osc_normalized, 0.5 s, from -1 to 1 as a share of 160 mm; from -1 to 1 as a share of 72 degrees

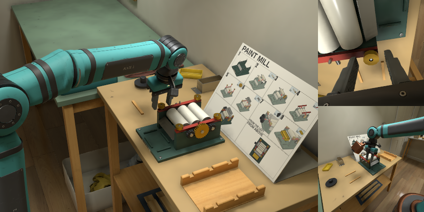R 555 365 112, -5 24 -97, -96 -28 -2, 45. Camera 280 -737 844, 20 81 -55, 97 -23 1

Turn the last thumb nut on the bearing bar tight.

[-0.007, 0.001, 0.001, -0.084, -0.125, 0.756, 0.17]
